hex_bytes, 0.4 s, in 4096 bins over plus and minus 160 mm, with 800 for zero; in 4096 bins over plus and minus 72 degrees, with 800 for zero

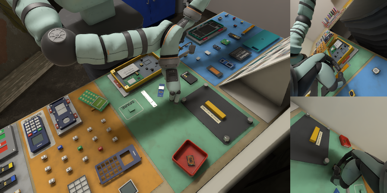R 55 477 339, 0 100 -1, 2 -1 -100, 7, tips 15 25 90, 15 52 92, 6 38 53. L 86 441 568, 0 100 0, 82 0 57, 1, tips 15 -28 90, 16 -46 92, 5 -36 58. Base. Camera 500, -7 80 59, 100 9 0

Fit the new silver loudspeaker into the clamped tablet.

79A70F7307FD8075C9FFF800800800800800800800800800800800800800800800FFF800800800800800800800800800800800800
